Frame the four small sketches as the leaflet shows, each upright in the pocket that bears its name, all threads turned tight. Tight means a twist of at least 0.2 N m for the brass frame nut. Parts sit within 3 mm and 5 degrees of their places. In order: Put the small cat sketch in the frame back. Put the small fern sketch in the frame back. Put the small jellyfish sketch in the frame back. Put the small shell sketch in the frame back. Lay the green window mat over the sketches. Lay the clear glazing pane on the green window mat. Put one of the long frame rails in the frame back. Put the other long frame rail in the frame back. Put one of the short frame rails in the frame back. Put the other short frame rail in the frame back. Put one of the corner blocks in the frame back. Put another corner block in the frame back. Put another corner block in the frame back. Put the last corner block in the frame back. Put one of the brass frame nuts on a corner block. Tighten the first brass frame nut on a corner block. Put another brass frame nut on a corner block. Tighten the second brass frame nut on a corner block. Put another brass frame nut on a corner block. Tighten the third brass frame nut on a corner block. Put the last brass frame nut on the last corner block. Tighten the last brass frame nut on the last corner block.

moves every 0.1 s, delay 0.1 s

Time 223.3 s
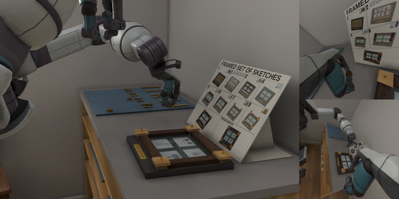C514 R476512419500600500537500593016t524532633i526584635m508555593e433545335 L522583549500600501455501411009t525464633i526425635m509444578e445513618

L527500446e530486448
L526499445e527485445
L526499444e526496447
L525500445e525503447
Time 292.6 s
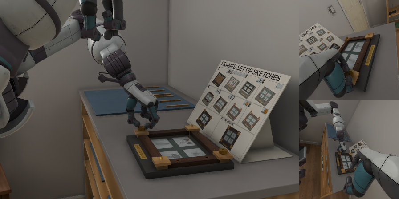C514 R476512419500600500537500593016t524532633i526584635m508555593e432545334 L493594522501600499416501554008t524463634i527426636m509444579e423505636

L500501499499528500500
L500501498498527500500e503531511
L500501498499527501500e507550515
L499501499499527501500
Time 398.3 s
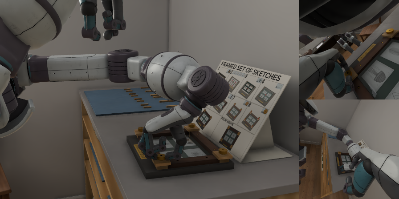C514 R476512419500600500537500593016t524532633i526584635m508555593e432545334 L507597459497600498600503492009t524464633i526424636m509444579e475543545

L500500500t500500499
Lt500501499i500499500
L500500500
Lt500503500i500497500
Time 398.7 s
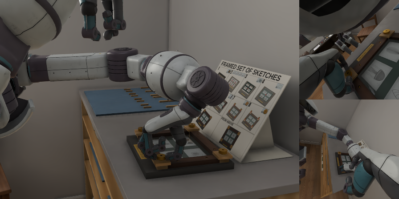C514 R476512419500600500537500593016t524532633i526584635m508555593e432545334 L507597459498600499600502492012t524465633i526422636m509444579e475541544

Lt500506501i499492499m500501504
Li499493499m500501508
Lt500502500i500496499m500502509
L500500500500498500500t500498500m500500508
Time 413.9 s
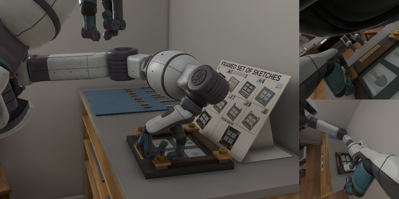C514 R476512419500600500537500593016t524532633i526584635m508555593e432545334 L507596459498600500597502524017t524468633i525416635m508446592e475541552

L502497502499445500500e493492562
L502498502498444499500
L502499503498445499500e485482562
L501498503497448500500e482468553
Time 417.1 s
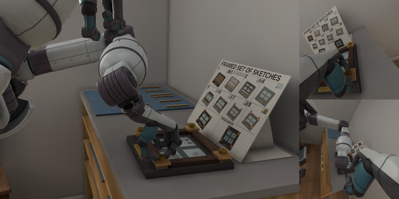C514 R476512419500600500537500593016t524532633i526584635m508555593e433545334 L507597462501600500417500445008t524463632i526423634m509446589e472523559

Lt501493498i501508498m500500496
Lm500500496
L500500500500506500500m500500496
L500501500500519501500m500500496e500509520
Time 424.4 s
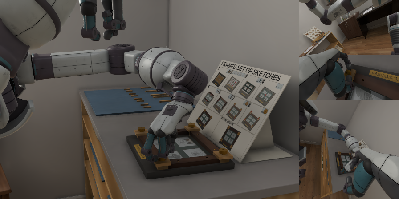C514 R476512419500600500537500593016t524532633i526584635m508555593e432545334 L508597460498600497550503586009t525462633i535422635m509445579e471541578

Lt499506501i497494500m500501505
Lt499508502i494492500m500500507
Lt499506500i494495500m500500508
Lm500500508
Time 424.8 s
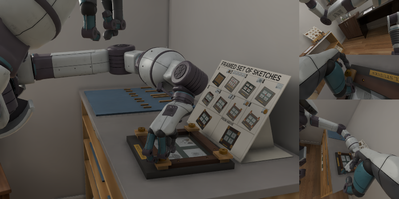C514 R476512419500600500537500593016t524532633i526584635m508555593e432545334 L508597460498600497550503586019t525469634i529415635m509446586e471540578

Li497500500
Lt500499500i498500500m500499504
hold
Li499500500
hold
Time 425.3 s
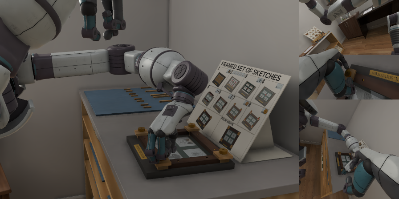C514 R476512419500600500537500593016t524532633i526584635m508555593e432545334 L508597460498600497550503586019t524469633i526415635m509445593e471541578

L500494500t500504500i499496500
L500484500t500508500i499493500
L499471500t499510506i498490506e498481500
L497460499501497499500t497508509i498494508
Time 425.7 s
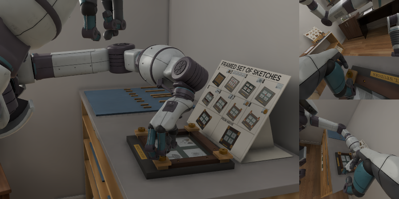C514 R476512419500600500537500593016t524532633i526584635m508555593e432545334 L508591460498600497550503586030t524476635i525408637m509445593e471537578

L494453498501493499500i498495508
L490453497501490500500t498502503i499497504e493468507
L487453496500486500500t498501502e489460510
L484455495501483500500e486458512
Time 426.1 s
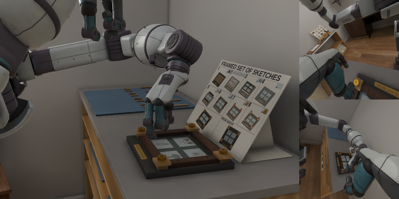C514 R476512419500600500537500593016t524532633i526584635m508555593e432545334 L504570459499600499537501593037t521481642i523402645m509445593e467522581

L484461495501484500500t501501501e486461509
L488470496500487499500
L493483498500492500500
L497493500
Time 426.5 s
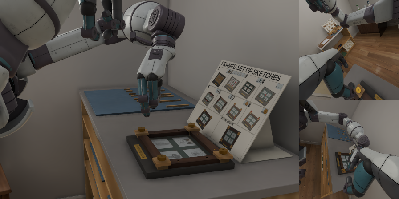C514 R475512419500600500537500593016t524532633i526584635m508555593e432545334 L499557457500600500519500598038t522482643i523402645m509445593e462508584

hold
hold
hold
hold
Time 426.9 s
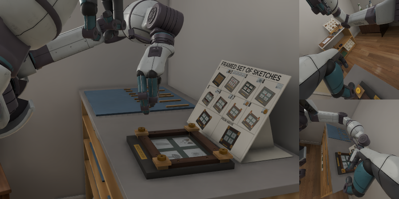C514 R476512419500600500537500593016t524532633i526584635m508555593e432545334 L499557457500600500518500598038t522482643i523402645m509445593e462508584

hold
hold
hold
hold
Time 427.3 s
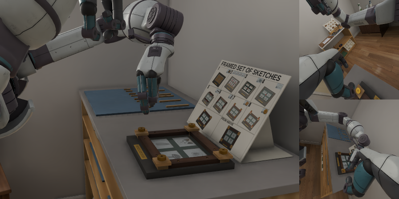C514 R476512419500600500537500593016t524532633i526584635m508555593e432545334 L499557457500600500519500598038t522482643i523402645m509445593e462508584

hold
hold
hold
hold
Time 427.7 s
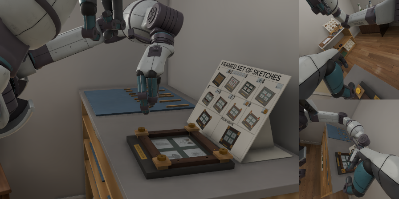C514 R476512419500600500537500593016t524532633i526584635m508555593e432545334 L499557457500600500519500598038t522482643i523402645m509445593e462508584

done
